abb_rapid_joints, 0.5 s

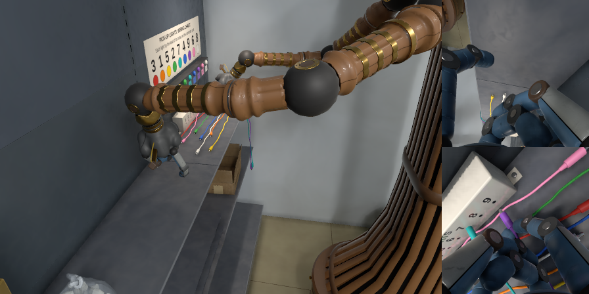R joints 60 47 -79 88 33 -61 -157, 858 -383 1024, 61 1 -79, -79 -2 -61, 0, tips 0 27 137, 10 -2 178, 0 -23 93, -11 -2 178. L joints 52 77 -93 66 102 -76 -111, 796 376 1104, 0 -40 -92, 53 78 -33, 0, tips 0 -28 136, 54 0 179, 0 21 88, -55 0 179. Torso joints 552. Base. Camera 399 1190 1641, 24 -84 -48, -97 -24 -5
T_ROB_R: MoveAbsJ [59.7,47.4,-79.2,87.9,32.5,-61.2,-156.9], vmax, fine, tool0;
T_ROB_R: g_MoveTo 0.0;
T_ROB_R: Set_thumb [0.0,27.0,136.8];
T_ROB_R: Set_index [9.8,-1.5,177.7];
T_ROB_R: Set_middle [0.0,-23.4,93.5];
T_ROB_R: Set_ring [-10.9,-2.0,178.1];
T_ROB_L: MoveAbsJ [51.5,77.3,-92.7,65.9,102.4,-76.5,-110.7], vmax, fine, tool0;
T_ROB_L: g_MoveTo 0.0;
T_ROB_L: Set_thumb [0.0,-27.6,136.3];
T_ROB_L: Set_index [54.4,0.3,178.6];
T_ROB_L: Set_middle [0.5,21.3,88.1];
T_ROB_L: Set_ring [-54.8,0.3,179.0];
Set_torso [552.1];
Set_base [0.0,0.0,0.0];

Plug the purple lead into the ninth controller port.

T_ROB_R: Set_thumb [0.0,34.0,122.0];
T_ROB_R: Set_index [-4.0,-0.3,169.5];
T_ROB_R: Set_middle [0.0,-22.4,104.4];
T_ROB_R: Set_ring [3.9,-2.7,169.2];
T_ROB_L: Set_thumb [0.0,-31.7,127.6];
T_ROB_L: Set_index [54.0,0.3,178.2];
T_ROB_L: Set_middle [0.5,21.1,92.7];
T_ROB_L: Set_ring [-54.6,0.3,179.1];
Set_base [0.0,-0.1,0.0];
